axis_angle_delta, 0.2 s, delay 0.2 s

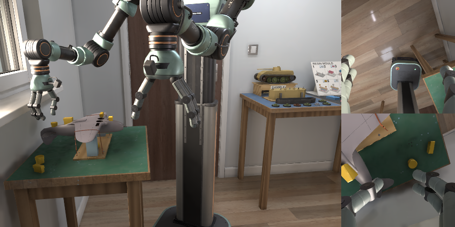R 436 -419 182, 0 0 -100, 100 9 0, 45, tips 0 -32 146, 12 30 146, -12 30 147. L 601 132 269, 0 0 -100, 0 -100 0, 126, tips 0 75 145, 12 -74 147, -12 -74 147. Base. Camera 1112 357 428, -89 -36 -26, -38 93 -1

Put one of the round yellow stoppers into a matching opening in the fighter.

right position: 0.5 -0.1 -0.3; rotation: 0.64 0.77 -0.08 0.2; gripper: 4.5; thumb: 0.0 -0.1 0.0; index: 0.0 0.0 0.0; middle: 0.0 0.0 0.0
left position: 0.5 -0.2 -0.3; rotation: 0.35 0.94 0.02 0.2
base: 0.1 0.0 0.0
